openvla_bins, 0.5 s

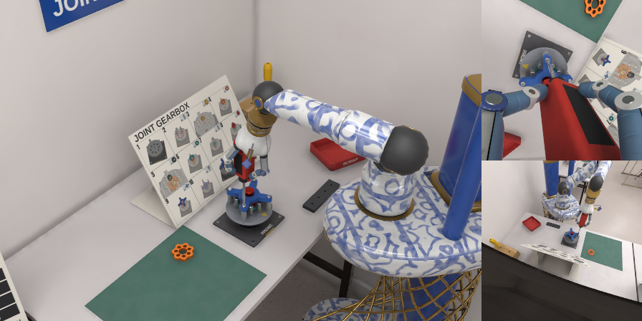R 10 20 1439, -21 64 74, -71 -62 34, 41, tips 0 -26 145, 26 15 146, -25 14 146. Base. Camera 1148, 0 -78 -62

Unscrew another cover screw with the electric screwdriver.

128 127 127 128 128 128 47 128 128 128 128 128 128 128 128 128 128 128 128
